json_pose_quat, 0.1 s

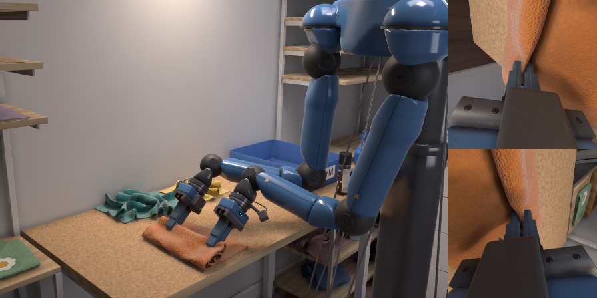R 542 -190 39, 62 38 -69, 59 36 73, 8. L 449 -45 39, 63 38 -68, -58 -35 -73, 7. Base. Camera 702 1081 615, -23 -94 -26, -97 24 1
{"right": {"position": [0.542, -0.190, 0.039], "rotation": [0.194, 0.450, 0.800, 0.345], "gripper": 0.008}, "left": {"position": [0.449, -0.045, 0.039], "rotation": [0.349, -0.798, 0.451, -0.195], "gripper": 0.007}, "base": [0.000, 0.000, 0.000]}

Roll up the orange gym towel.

{"right": {"position": [0.540, -0.191, 0.041], "rotation": [0.195, 0.450, 0.800, 0.346], "gripper": 0.023}, "left": {"position": [0.448, -0.046, 0.041], "rotation": [0.351, -0.797, 0.451, -0.195], "gripper": 0.026}}
